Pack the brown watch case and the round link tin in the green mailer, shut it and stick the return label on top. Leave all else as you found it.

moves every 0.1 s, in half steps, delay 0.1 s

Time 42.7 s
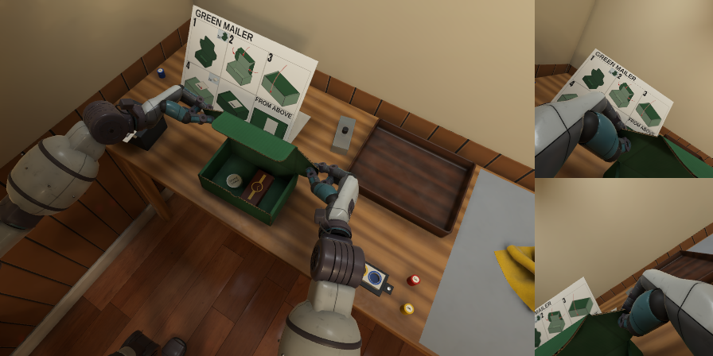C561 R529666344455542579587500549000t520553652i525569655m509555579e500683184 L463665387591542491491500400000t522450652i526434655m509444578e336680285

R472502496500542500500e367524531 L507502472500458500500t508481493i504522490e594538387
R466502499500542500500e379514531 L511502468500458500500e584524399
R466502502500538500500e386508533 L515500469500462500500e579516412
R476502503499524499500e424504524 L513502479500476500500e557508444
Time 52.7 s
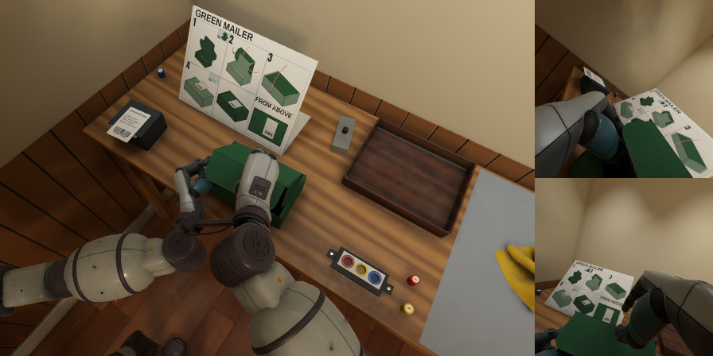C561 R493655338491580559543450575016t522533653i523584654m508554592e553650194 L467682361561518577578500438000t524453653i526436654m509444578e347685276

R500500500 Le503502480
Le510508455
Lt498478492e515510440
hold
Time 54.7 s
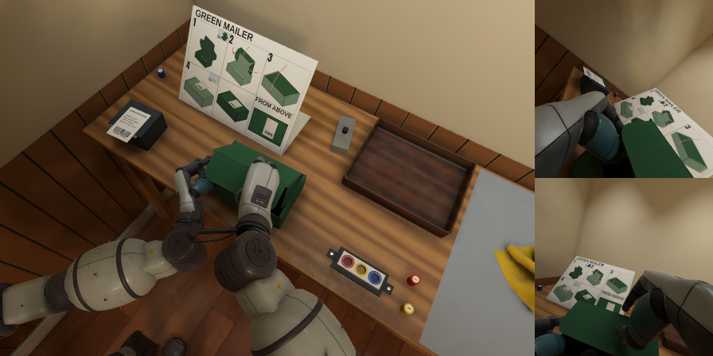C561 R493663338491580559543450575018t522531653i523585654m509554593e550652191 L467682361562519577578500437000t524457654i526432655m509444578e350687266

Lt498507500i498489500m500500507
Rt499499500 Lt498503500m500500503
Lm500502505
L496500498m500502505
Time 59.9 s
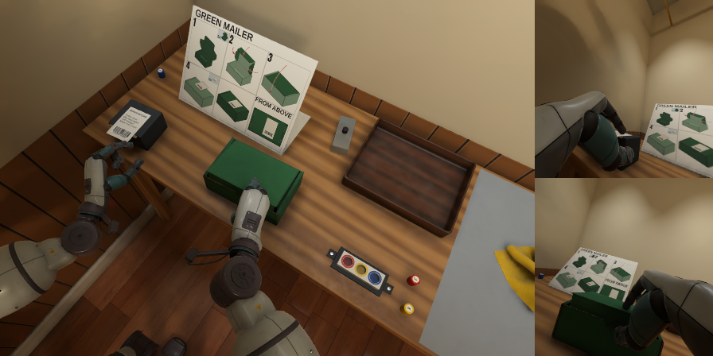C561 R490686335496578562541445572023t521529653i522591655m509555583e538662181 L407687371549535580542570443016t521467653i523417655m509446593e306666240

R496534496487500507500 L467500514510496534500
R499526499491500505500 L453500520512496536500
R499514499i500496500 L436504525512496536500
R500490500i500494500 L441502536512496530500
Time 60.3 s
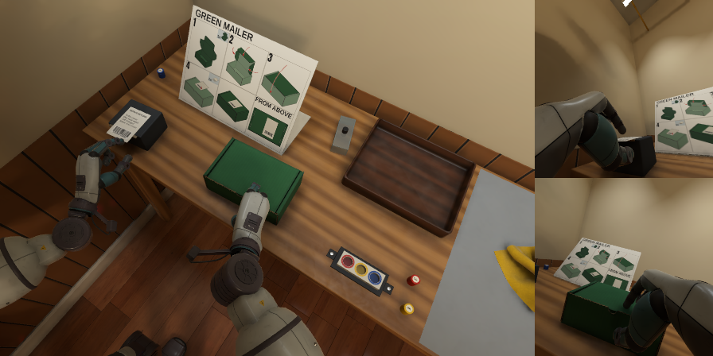C561 R490691334492582556544452576026t521528653i522594655m509555583e540660183 L398688374536540584524583450016t521467653i523417655m509446593e302663242

R499460501 L463502548506496521500
R503434506497500500500i500494499 L490500559504498513500
R507426507493500501500i500500499m500499505e536474535 L505500558
R514440515484502504500t500499500i500502500m500500507e541470555 L507500543
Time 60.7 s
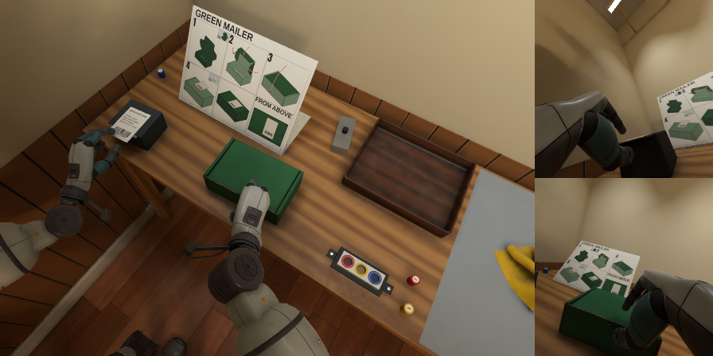C561 R490682334492583555544454577023t521528653i522587654m509555583e542659185 L392688384529541586513588454016t521467653i523417655m509446593e298661248

R520460525473504506500m499500509 L502500520
R527474532464504509500t500503500i500497500
R531480536463502510500t500504500i500496500m500500503
R541482541464498514500t500504500
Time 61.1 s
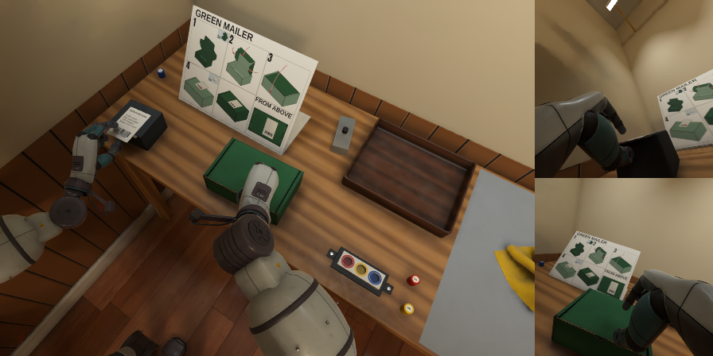C561 R494675339489592538548472583022t521529653i522587654m508554592e550653199 L392688388529541587513588454016t521467653i523417655m509446593e299663252

R551486543467494517500t500504500i500497500
R559488546474488522500i500496500
R564494545481484526500t500503500
R564496542492480529500t500503500i501496500e534454507
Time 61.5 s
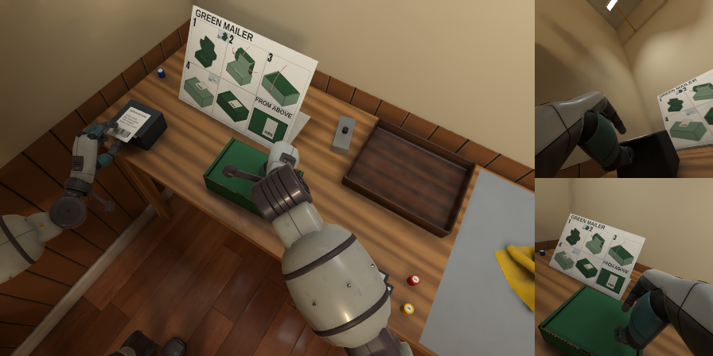C561 R504673347475595516545497589015t521533653i523583655m509554593e556644212 L392688388529541586513588454016t521467653i523417655m509446593e299663252

R561498536503478530500t500503500i501496500
R557500529510478529500t500503500i500496500
R552504523515478527500t500504500i500496500
R538504517515484522500i500496500
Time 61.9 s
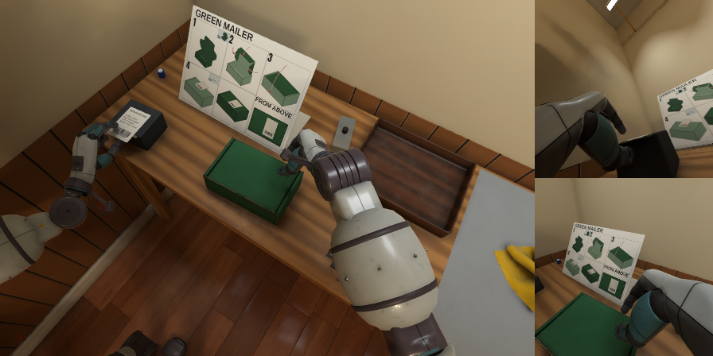C561 R515672354454588511530503595009t522536653i523578655m509554593e562637213 L392688388529541586513588454016t521467653i523417655m509446593e299663252

Rt500504500i501496500
Rt500504500i501496500
Rt500504500i501496500 L500500500
Rt500504500i500496500
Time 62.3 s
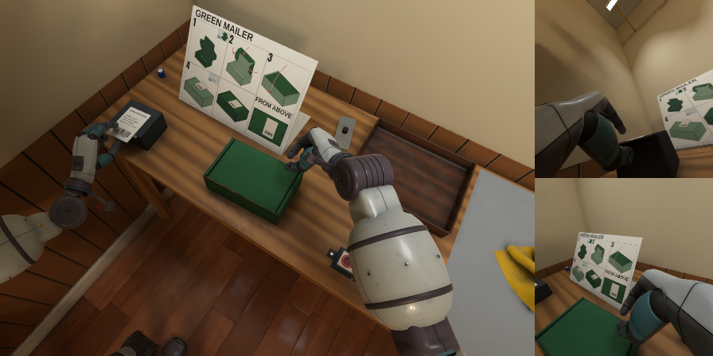C561 R518672356447584513525500597002t522541653i524574655m509554593e563636211 L392688388529541586513588454016t521467653i523417655m509446593e299663252

Rt500504500i500496500
Rt499504500i500496500
Rt499504500i500496500
Rt500504500i501496500
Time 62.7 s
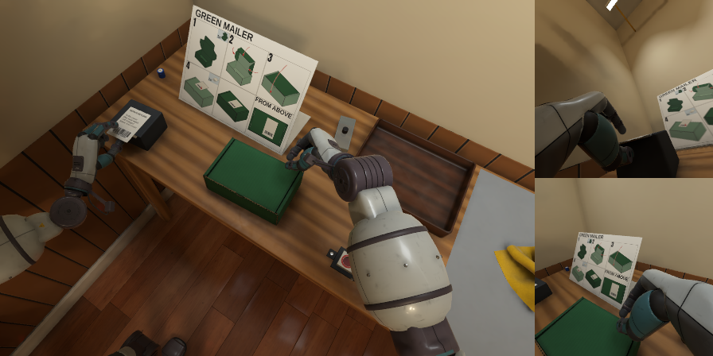C561 R518672356447584513525500597000t521546653i525569655m509554593e562636211 L392688388529541586513588454016t521467653i523417655m509446593e299663252

Rt500504500i500496500 L501500501
Rt500501500i500498500 L506498503
Rt501508497i501492497m500500499 L507498504t500497500i500502500
Rt502516494i503483494m500500496 Lt500495500i500504500
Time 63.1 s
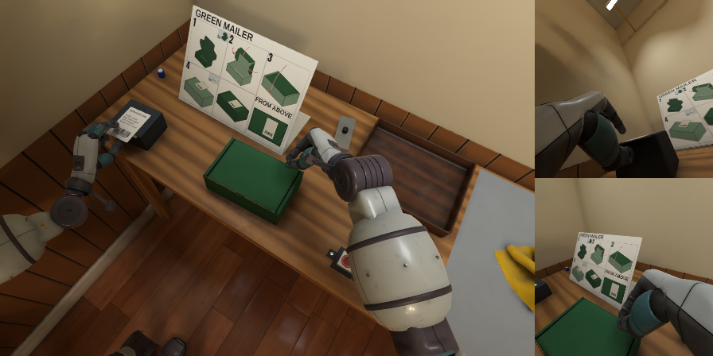C561 R518672356447584513525500597000t521548653i525566655m509554593e562636211 L393688389529541586513588454015t521467653i523417655m509446593e300663252

Rt501513496i502487496 L501500501t500495500
Rt501504499i501495499m500500496 Lt500496500i501504500
Rt501502499i501498499m500500496 Lt500496500i501504500
Ri501499500m500500496 Lt500496500i501504500
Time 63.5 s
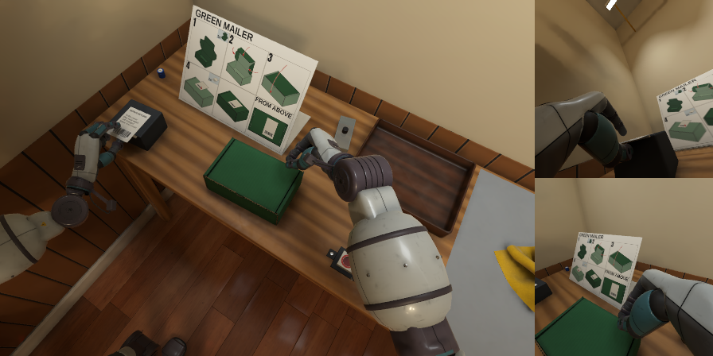C561 R518672356447584513525500597000t521549653i525564655m509554588e562636211 L393688389529541586513588454008t522461653i524421655m509446593e300664252

Rt500503499i500501500m500500498 Lt500496500i500504500
Ri500501500m500500502 Lt500496500i500504500
Rt500505499 Lt500496500i500504500
Rt500504499i500501500m500500503 Lt499496500i500504500
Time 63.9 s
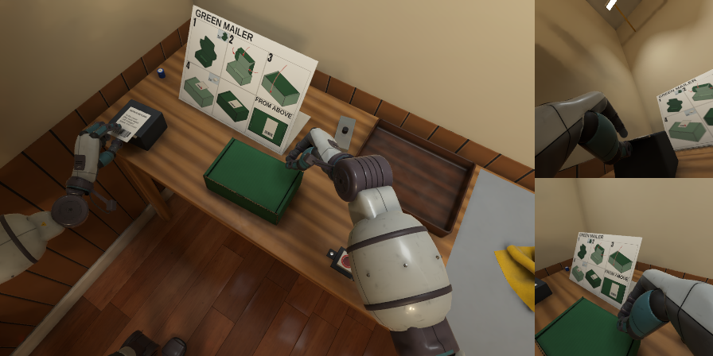C561 R518672356447584513525500597000t521547653i526563655m509554586e562636211 L393688389529541586513588454000t522456653i524427655m509446593e300664252

Rm500500502 Lt499496500i500504500
Ri500502501m500500502 Lt500496500i501504500
Lt500495500i500504500
Rt500503499m500500501 Li500504500
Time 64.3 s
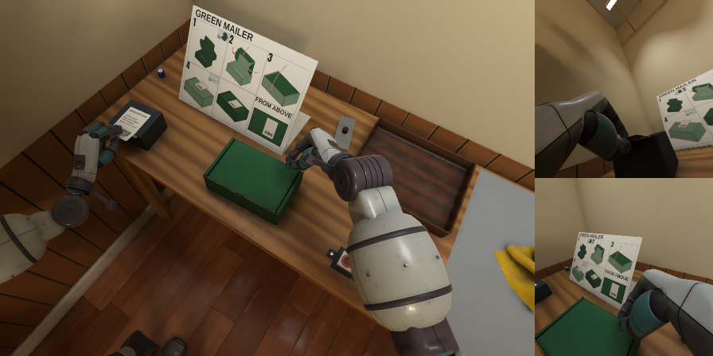C561 R518672356447584513525500597000t521547653i526564655m509554589e562636211 L393688389529541586513588454000t521452653i525431655m509446593e300664252

Rt500504499i500500499 Lt500498499i500502499
Rt500505498i500499499m500500499 Lt501495498i501506498m500500497
Rt500503499i500500499m500500498 Lt501491496i502509496m500501496
Ri500502500m500500499 Lm500501496
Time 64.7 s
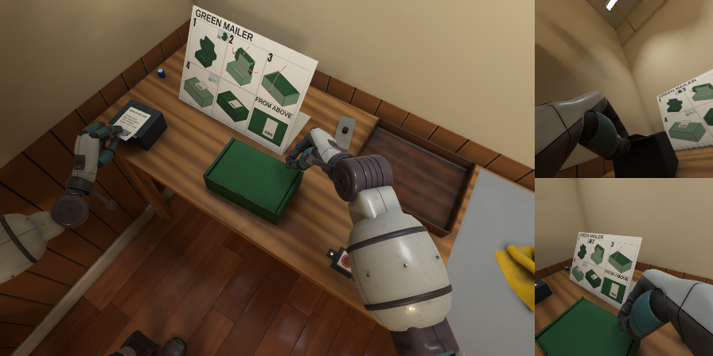C561 R518672356447584513525500597000t521547653i526563655m509554589e562636211 L393688389529541586513588454000t521451653i525432655m509446591e300663252

L499496496t501491497m500500496
L495484489i501509497m500500496
L491468481m500500496
L489454480m500500496
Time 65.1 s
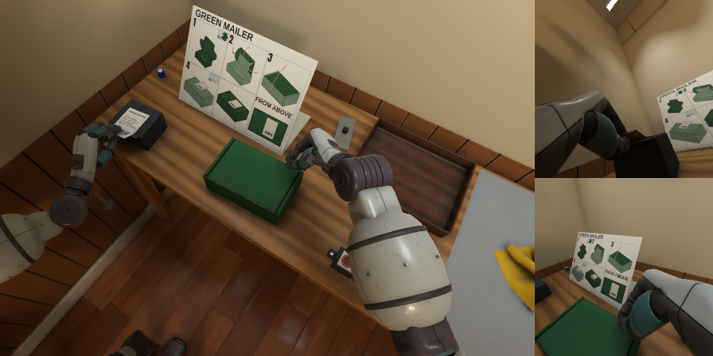C561 R518672356447584513525500597000t521547653i526563655m509554588e562636211 L393686388529541586513588454000t522449652i525433654m509446586e300663252

Rt500503499 L492446483t501496499i501506498m500500496
Rm500500501 L495438489t500498500i500503499
L502434490500500500500m500499499
L519432488496504501500m500499501
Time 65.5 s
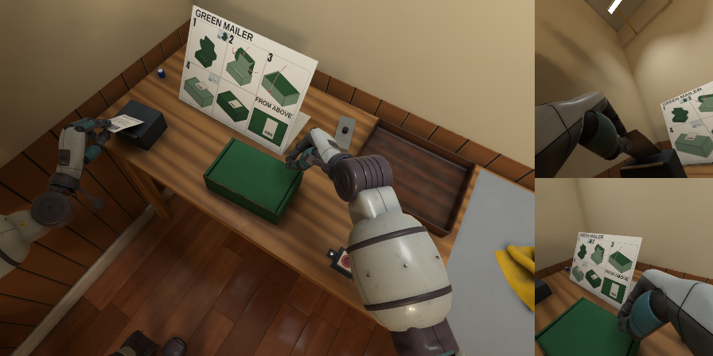C561 R518672356447584514525500597000t520547653i526563655m509554589e562636211 L391672384529541586513588454000t521450653i525433654m509446581e296659247

L542442483491508503500
Rm500500499 L571462480486512505500e499502534
L591480478484512507500t501497499m500500501e507510554
R501502501 L603490475486510508500e522522559
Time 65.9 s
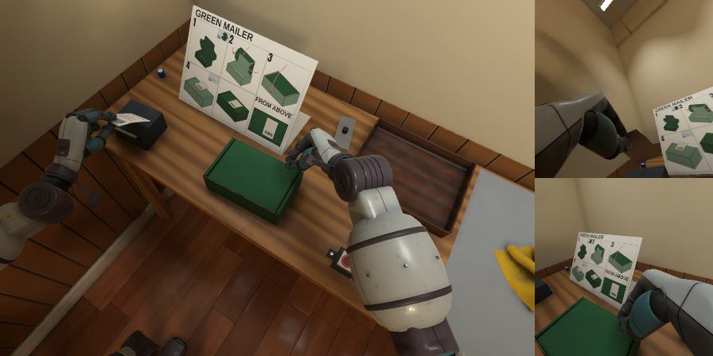C561 R518672356447584514525500597000t520547653i526563655m509554589e562636211 L402664381533549581507584446000t521450653i525433654m509445583e295659249

L603492472488506508500t501496499i501505499e539534554
L603492469490504507500t501495498i501506498m500500499e555542547
Ri500503501 L603494469493502507500t501494498i501507498m500499497e570550536
L604492468496500507500t501493498i501507498e584554528
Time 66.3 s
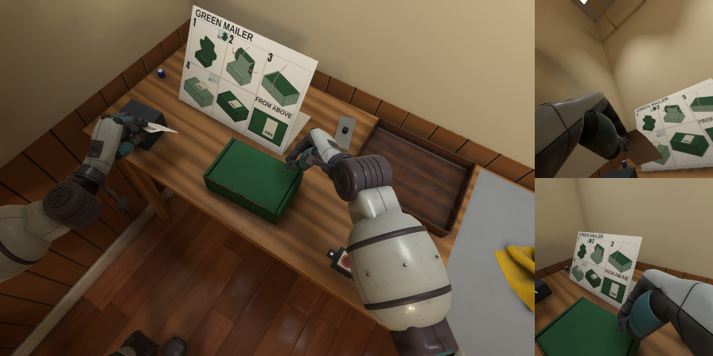C561 R518672356447584513525500597000t520547653i526563655m509554588e562636211 L424663375533557576501580440000t521450653i525433655m509445583e303666260

Ri500503500 L603496467496500507500t501492497i501508497m500499497e593556517
Rt500505498i500498499m500500499 L603498467497500506500e600554508
Rt501510496i501492497m500500497 L603500467500498503500e605550498
Rt500503499i500502500m500500496 L603498467503498503500t501495499i501505499e606542494
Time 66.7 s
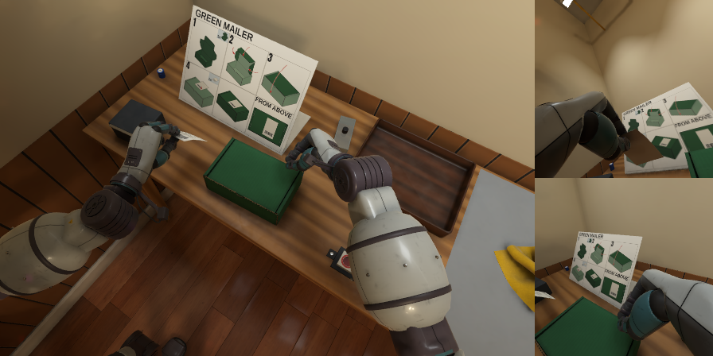C561 R518673356447584513525500597000t520548653i526563655m509554588e562636211 L445662368529559575498579438000t521449653i525434654m509444579e323678264

L602500465506498503500t501497500i501503500m500501501e604536488
L602504462507498502500m500501502e598530485
Rt501503499 L602504462510500499500i500503499m500501503e589524490
Rm500500501 L600504464514502498500e568514529
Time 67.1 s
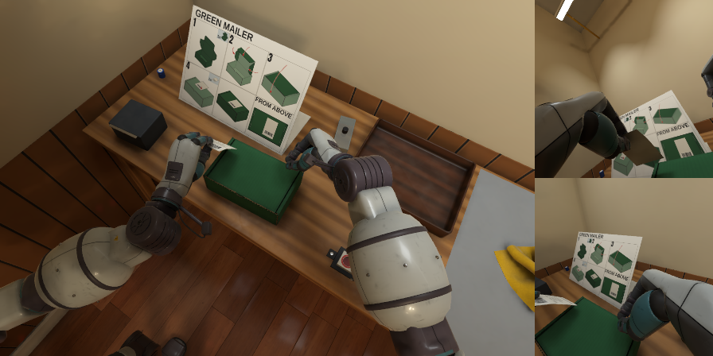C561 R518672356447584513525500597000t520547653i527562654m509554584e562636211 L466662361526556578498581442000t521450653i525433655m509445581e345686261

R500500500 L599508465519504496500t501496498m500500502e555508544
L599510465521506494500e548502554
L583510469520508492500t501495498i501505498e535498563
L546508482513506496500t501494498m500500499e514496550
